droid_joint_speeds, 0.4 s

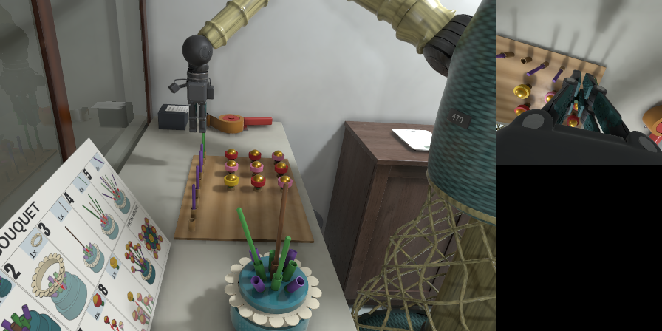R joints 130 48 23 101 -66 -54 38, 729 -437 928, 0 0 -100, -15 -99 0, 7. Torso joints 677. Base. Camera 778 611 1324, -18 -87 -45, -98 17 6

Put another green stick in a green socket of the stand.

[0.07, 0.00, -0.01, 0.01, 0.03, -0.05, -0.02, 1.00, 0.000, 0.000, 0.000, 0.000]
